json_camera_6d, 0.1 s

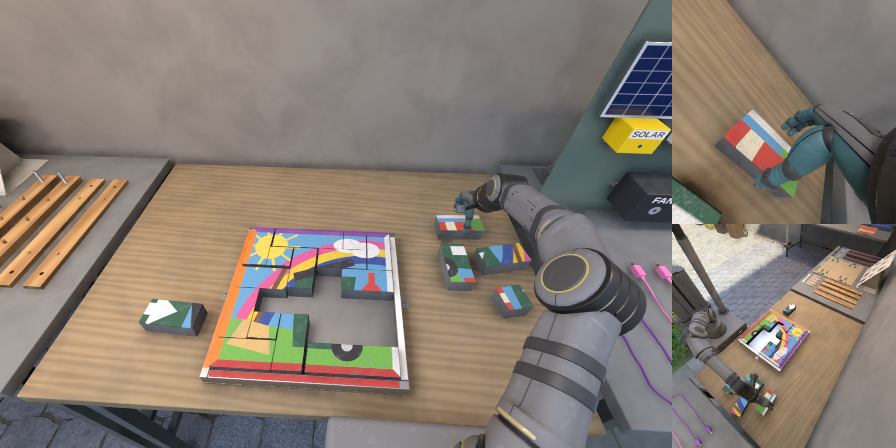R 339 -15 877, 0 70 72, 1 -72 70, 70, tips 13 -2 105, 18 80 106, 3 80 106. Base. Camera 670, 0 -70 -71
{"arm": {"position": [0.339, -0.015, 0.877], "rotation": [-1.000, -0.008, 0.005, 0.009, -0.716, 0.698], "gripper": 0.070, "thumb": [0.013, -0.002, 0.105], "index": [0.018, 0.080, 0.106], "middle": [0.003, 0.080, 0.106]}, "base": [0.000, 0.000, 0.000]}

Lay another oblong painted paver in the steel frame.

{"arm": {"position": [0.340, -0.005, 0.888], "rotation": [-1.000, -0.007, 0.005, 0.009, -0.716, 0.698], "gripper": 0.070, "thumb": [0.013, -0.001, 0.105], "index": [0.018, 0.079, 0.106], "middle": [0.003, 0.080, 0.106]}, "base": [0.000, 0.000, 0.000]}
